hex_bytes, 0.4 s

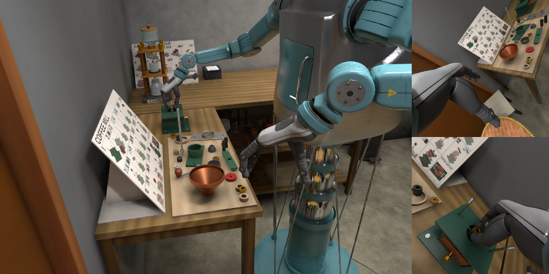R -186 489 1283, 0 100 -1, -94 0 -34, 8, tips 16 30 124, 15 62 125, 6 45 63. L 123 347 498, 0 100 0, 93 0 -36, 96, tips 15 12 123, 21 -106 124, 4 -106 125. Base. Camera 588, -2 46 89, 100 5 0

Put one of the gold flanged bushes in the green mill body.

7FE8037F4800800800DF17F27AA80E7F585280F800800800800800800800800800000800800800800800800800800800800800800
